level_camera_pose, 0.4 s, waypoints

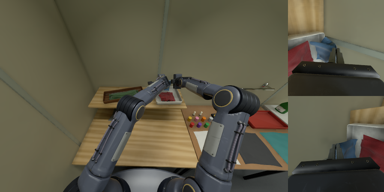R 246 461 701, -9 51 85, 1 86 -51, 3. L 135 461 698, 6 51 86, -1 -86 51, 3. Base. Head 0 42. Camera 836, 0 67 74, 100 0 0
R562615425491551585501586449003 L534615425506551586499414551003 B500500500 E500500

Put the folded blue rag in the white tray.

R566628407491574566502567426003 L538628406506575566499434575002
